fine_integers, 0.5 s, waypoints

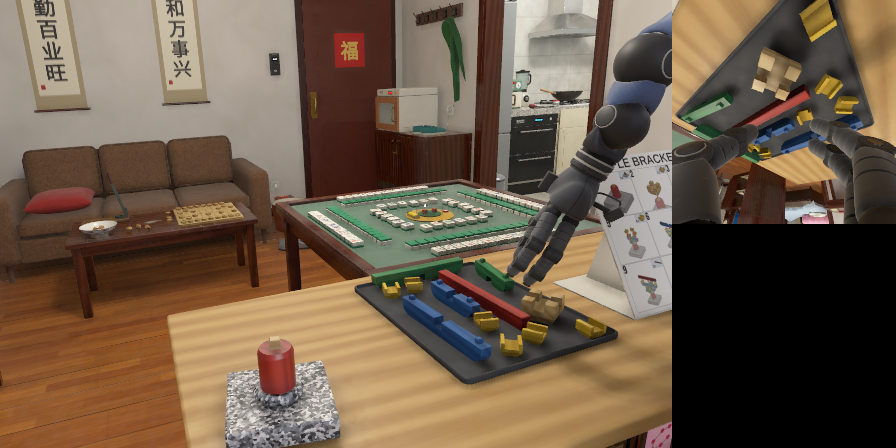R 675 60 117, 28 39 -88, -82 57 -1, 67, tips 0 -46 176, 15 43 178, -15 44 178. Base. Camera -14 601 430, 92 -28 -27, -30 -95 -4
67469,5994,11708,-12434,23704,3104,6670,0,-4560,17612,1517,4325,17785,-1517,4394,17771,0,0,0

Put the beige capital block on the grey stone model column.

66978,4781,10838,-9711,24818,2477,6924,0,-4676,17612,1517,4461,17785,-1517,4535,17771,2,1,-1
